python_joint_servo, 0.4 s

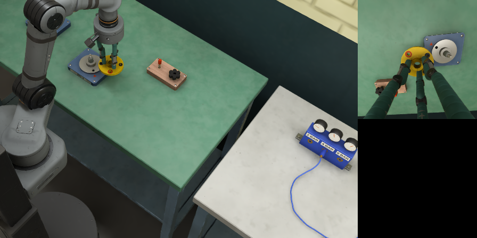R joints -33 40 12 106 -21 73 -65, 502 41 119, -1 -1 -100, -61 79 -1, 34. Torso joints 691. Base. Camera -292 -707 1401, 49 26 -83, 59 -80 9
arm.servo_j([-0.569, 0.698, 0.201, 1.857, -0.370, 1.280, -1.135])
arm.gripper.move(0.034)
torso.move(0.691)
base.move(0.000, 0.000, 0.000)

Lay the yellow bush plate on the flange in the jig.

arm.servo_j([-0.653, 0.569, 0.209, 1.822, -0.372, 1.316, -1.209])
arm.gripper.move(0.000)
